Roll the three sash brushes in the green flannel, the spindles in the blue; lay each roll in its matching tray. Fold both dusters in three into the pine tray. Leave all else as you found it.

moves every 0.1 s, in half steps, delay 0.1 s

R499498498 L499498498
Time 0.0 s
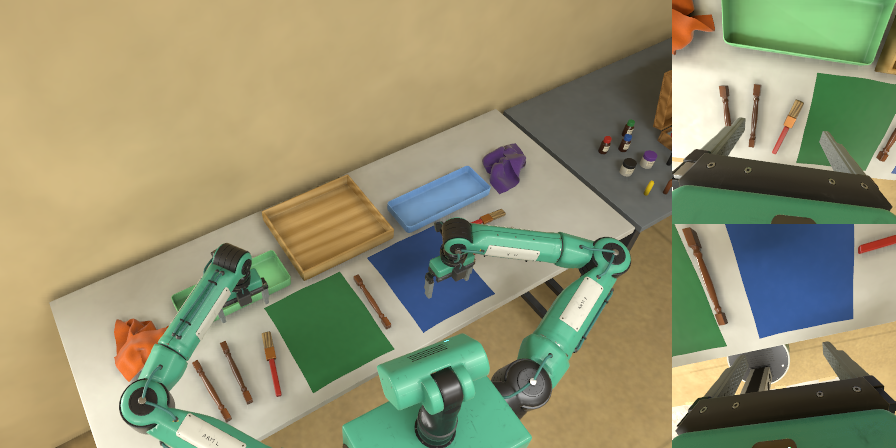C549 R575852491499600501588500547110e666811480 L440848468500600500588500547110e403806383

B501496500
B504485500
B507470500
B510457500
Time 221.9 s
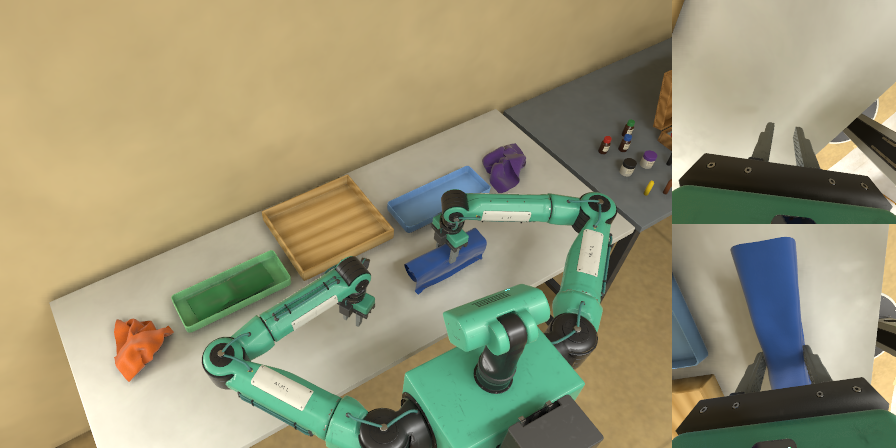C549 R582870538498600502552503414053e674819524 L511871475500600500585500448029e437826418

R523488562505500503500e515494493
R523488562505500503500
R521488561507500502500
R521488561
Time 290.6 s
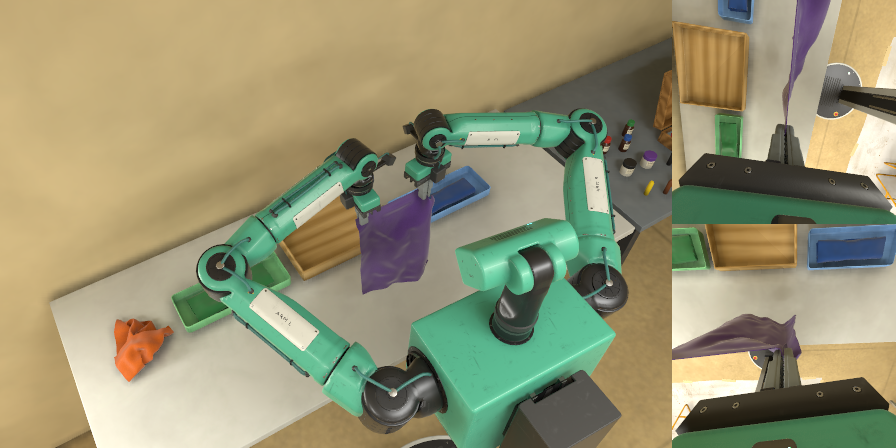C549 R555787514499600500578501562003e645750528 L517789493507600504548500412002e446752428

R513520452 L512518444499494498500e482506476
R523524447 L519522440e485506479
R530526447499502498500 L524524442e490508486
R535526450 L529528445e494510494
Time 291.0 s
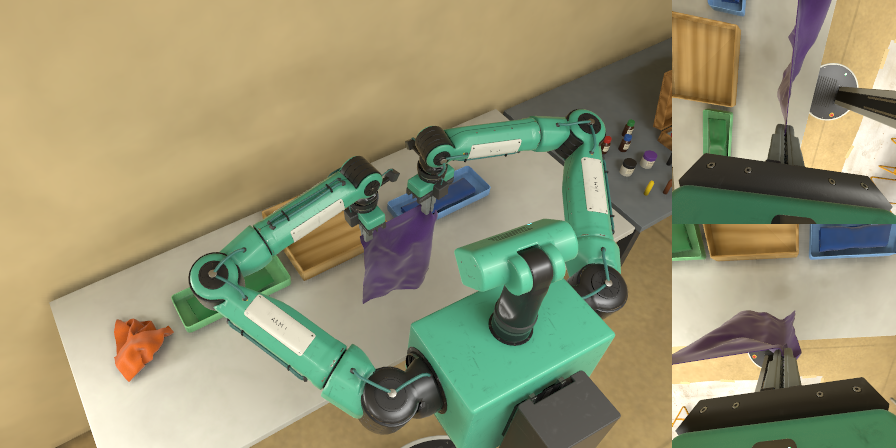C549 R559793502500600501579499562003e646751528 L522794480508600504551500414002e444752424

R535526450 L530528447498500501500
R534526448 L529526445
R534526448e512504498 L529526443
R534526448e512502498 L529526443
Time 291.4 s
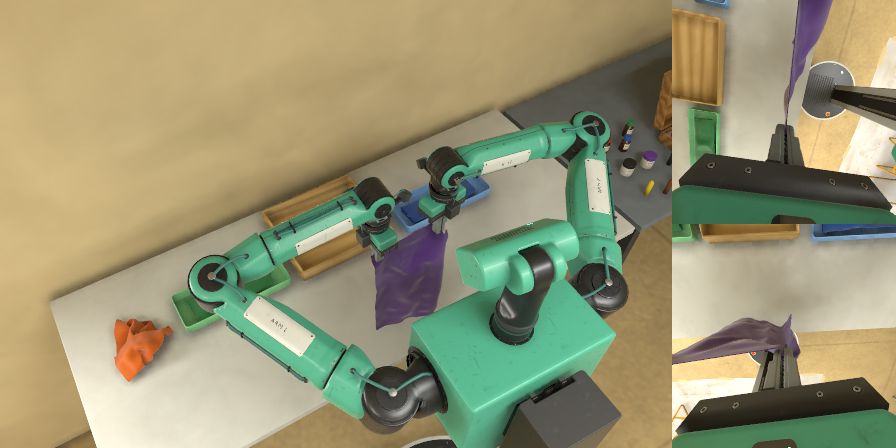C549 R565799492500600500579499562003e649753528 L528800470507600504551500414002e443754424

R534528448 L529528445
R533530450 L528532448
R530534455 L525536451
R523532466 L518534463
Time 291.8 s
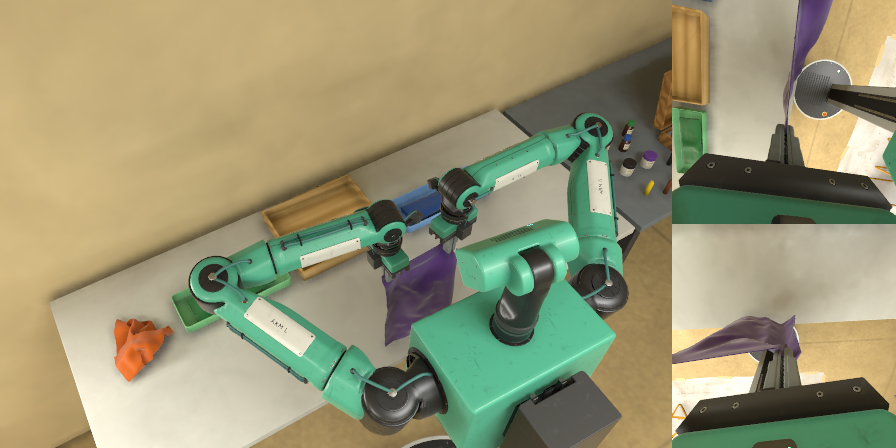C549 R571806482500600500579499562003e650754529 L534806460507600504551500414002e443756425

R516528478 L511528476
R510516491 L506516486
hold
R504500499
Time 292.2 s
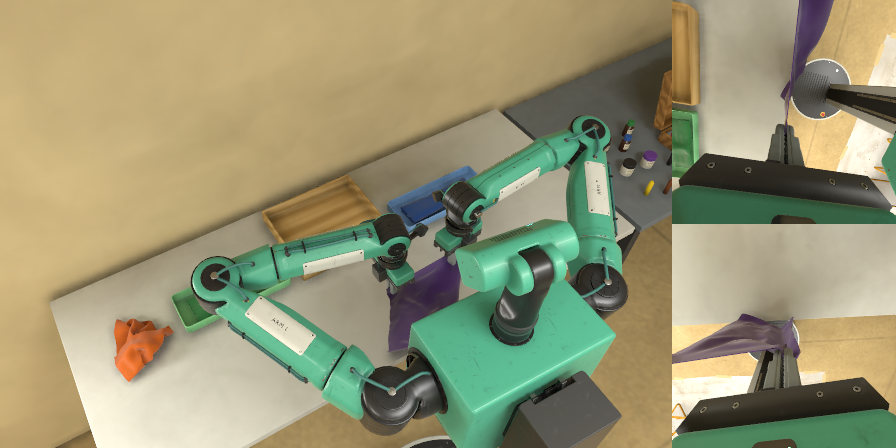C549 R572808480501600500579499562003e650756529 L535809458508600504551499414002e443757426

hold
hold
hold
hold
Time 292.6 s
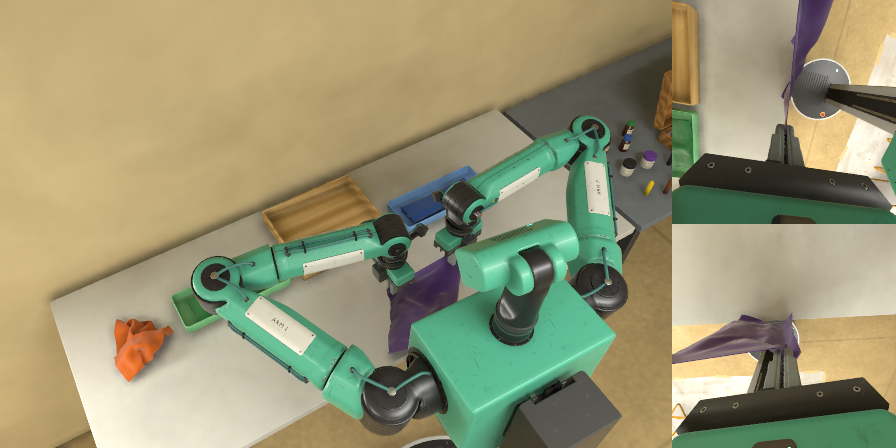C549 R572808480501600500579499562003e650756529 L535809458508600504551499414002e443757426

hold
hold
hold
hold
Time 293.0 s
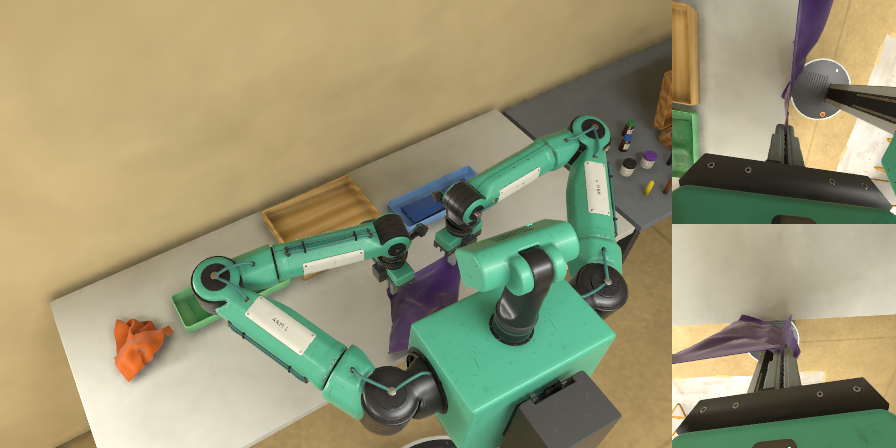C549 R572808480501600500579499562003e650756529 L535809458508600504551499414002e443757426

hold
hold
hold
hold
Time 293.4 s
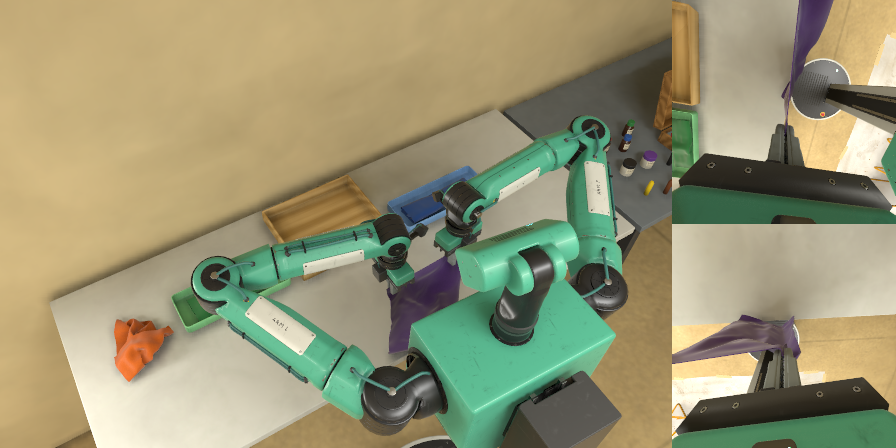C549 R572808480501600500579499562003e650756529 L535809458508600504551499414002e443757426

hold
hold
hold
hold
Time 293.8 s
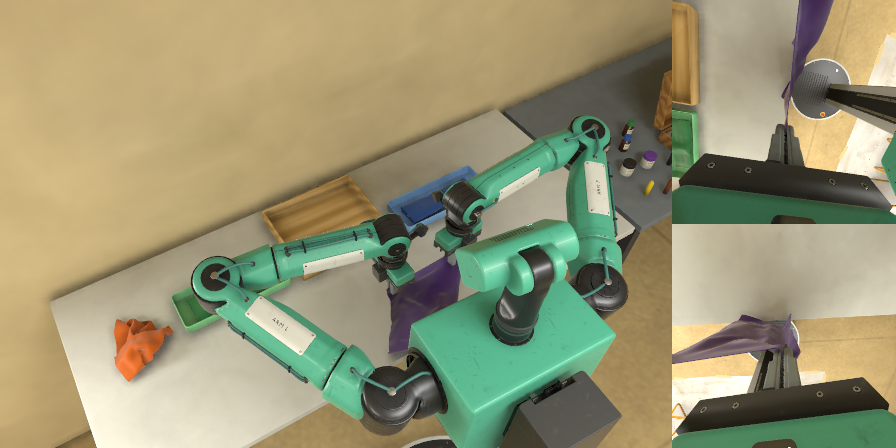C549 R572808480501600500579499562003e650756529 L535809458508600504551499414002e443757426

hold
hold
hold
hold
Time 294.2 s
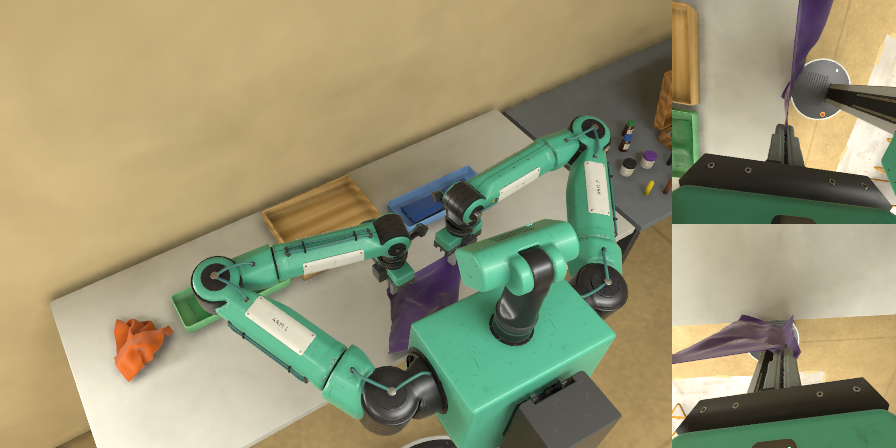C549 R572808480501600500579499562003e650756529 L535809458508600504551499414002e443757426

hold
hold
hold
hold
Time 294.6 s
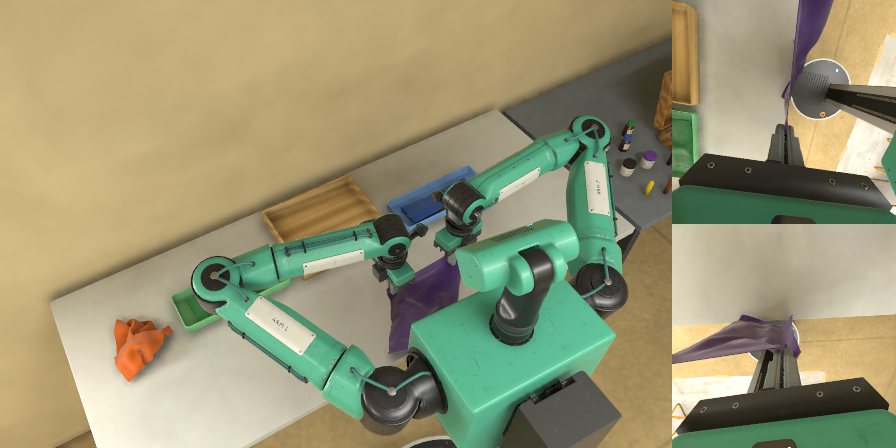C549 R572808480501600500579499562003e650756529 L535809458508600504551499414002e443757426

hold
R498508507 L495508504
R492516515 L491516513e494508495
R485526526500500500500 L487526527502500499500
R479532534 L484532536
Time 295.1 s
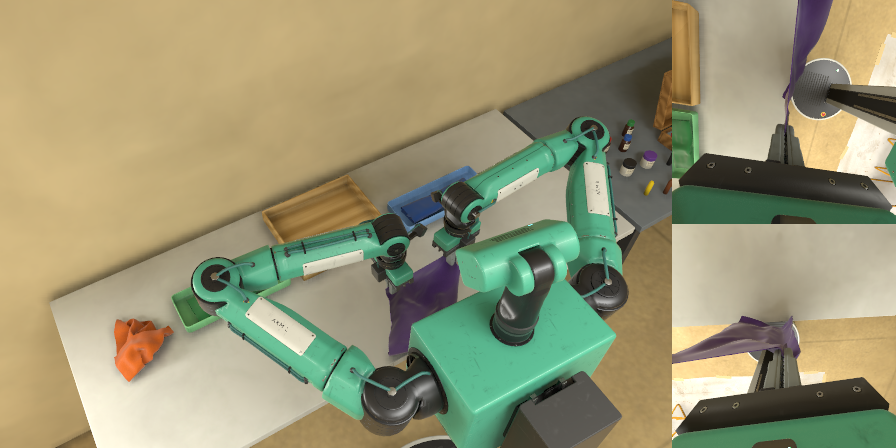C549 R571811482501600500579499562003e650759529 L534812461508600504551499414002e443759426

R478536538 L480538537
R478536538e497518503 L478538538
R478536536 L478536536
R479534536 L479536536
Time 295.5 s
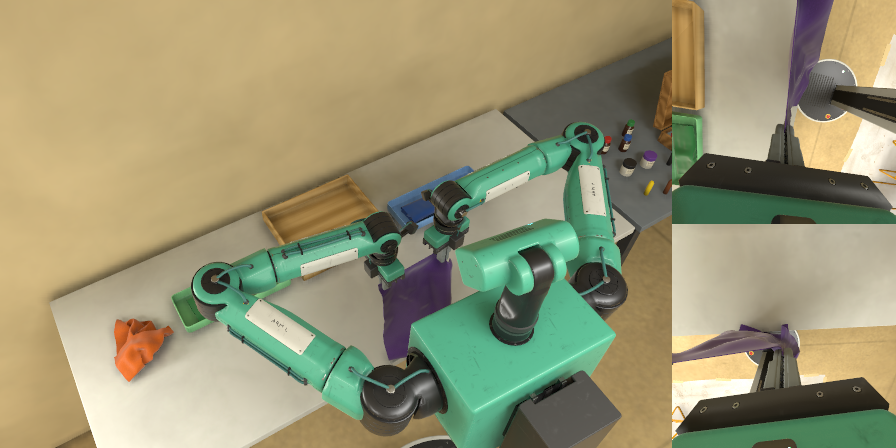C549 R566819490501600500579500562003e649763530 L529820469508600504551500414002e442765425

R479536536 L479536536
R479538536 L479538536
R479538536 L478536536
R479536536 L478538536
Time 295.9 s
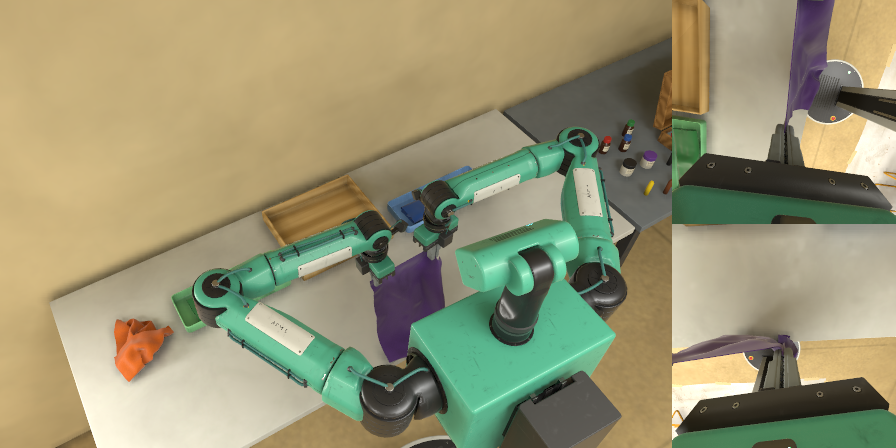C549 R560828499501600500579500561003e647768531 L524829478508600504551500414002e442770426

R479536536 L479538536
R481538535 L479538536e504518507
R481538535 L479536534501500502500e505516509
R481538535 L479536534
